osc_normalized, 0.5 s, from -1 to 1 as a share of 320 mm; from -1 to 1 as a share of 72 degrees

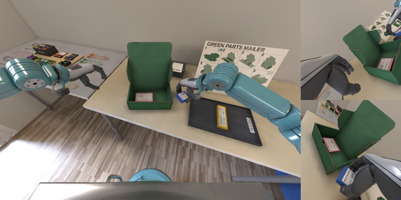R 500 -170 916, 0 0 -100, 90 44 0, 50, tips 15 13 124, 21 79 126, 4 79 125. L 522 240 993, 26 -24 -93, -83 44 -35, 42, tips 15 -19 124, 21 -75 125, 4 -75 125. Base. Head 0 52. Camera 158 0 1318, 62 0 -79, 0 -100 0

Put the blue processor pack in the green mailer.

[0.159, 0.310, -0.046, 0.005, -0.001, -0.314, 0.26, 0.000, 0.000, 0.000, 0.000, 0.000, 0.000, 0.000, 0.000, 0.000, 0.000, 0.000, 0.000, 0.000, 0.000, 0.000, 0.13, 0.000, 0.000, 0.000, 0.000, 0.000, 0.000, 0.000, 0.000, 0.000, 0.000, 0.000, 0.000, 0.000, 0.000]
